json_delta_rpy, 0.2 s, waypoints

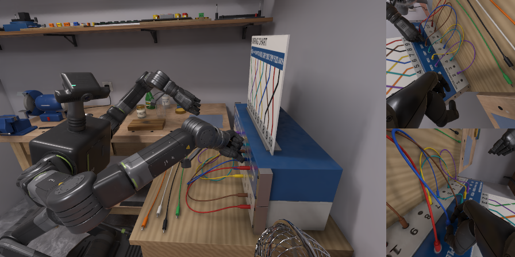R 717 -118 146, 82 -3 -58, -8 98 -16, 0, tips 18 36 105, 19 57 107, 6 45 63, -10 43 56, -22 42 51. L 539 229 196, 56 61 -56, -55 78 31, 12, tips 18 -28 106, 18 -66 108, 6 -43 75, -10 -40 66, -21 -39 60. Base. Camera 612 -694 513, -9 91 -41, 100 8 -4

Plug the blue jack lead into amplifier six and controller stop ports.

{"right": {"position": {"x": 1.1, "y": -2.4, "z": -2.0}, "rotation": {"roll": -0.1, "pitch": -0.1, "yaw": -0.4}, "thumb": {"thumb_x": 1.6, "thumb_y": 20.3, "thumb_z": -12.6}, "index": {"index_x": 4.4, "index_y": -19.2, "index_z": -13.3}, "middle": {"middle_x": 0.0, "middle_y": 0.0, "middle_z": 0.1}, "ring": {"ring_x": -0.4, "ring_y": 0.0, "ring_z": 0.0}, "little": {"little_x": -0.3, "little_y": 0.0, "little_z": 0.5}}, "left": {"position": {"x": 2.1, "y": -0.3, "z": -1.0}, "rotation": {"roll": 0.0, "pitch": 0.1, "yaw": 0.0}, "thumb": {"thumb_x": 0.1, "thumb_y": 0.6, "thumb_z": 0.8}, "index": {"index_x": 0.0, "index_y": -0.4, "index_z": 0.4}, "middle": {"middle_x": -0.1, "middle_y": -0.1, "middle_z": 0.2}, "ring": {"ring_x": -0.1, "ring_y": 0.3, "ring_z": 0.0}, "little": {"little_x": 0.3, "little_y": -0.1, "little_z": 0.1}}, "base": {"forward": -0.1, "left": 0.0, "turn_left": 0.0}}
